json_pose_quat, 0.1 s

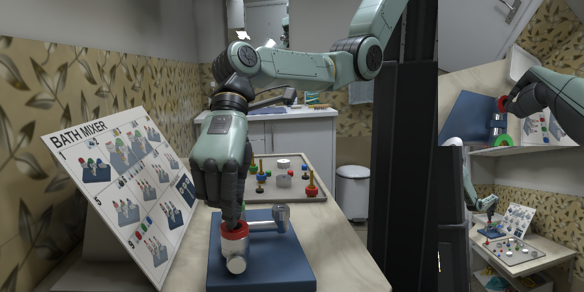R 749 -139 118, 0 0 -100, 95 32 0, 0, tips 19 46 149, 22 70 150, 8 54 76, -14 52 67. Base. Camera 1104 140 337, -75 -62 -23, -63 78 -7
{"arm": {"position": [0.749, -0.139, 0.118], "rotation": [0.001, 0.585, 0.811, -0.001], "gripper": 0.000, "thumb": [0.019, 0.046, 0.149], "index": [0.022, 0.070, 0.150], "middle": [0.008, 0.054, 0.076], "ring": [-0.014, 0.052, 0.067]}, "base": [0.000, 0.000, 0.000]}

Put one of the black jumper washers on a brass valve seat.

{"arm": {"position": [0.749, -0.138, 0.118], "thumb": [0.019, 0.045, 0.149], "index": [0.022, 0.069, 0.149]}}
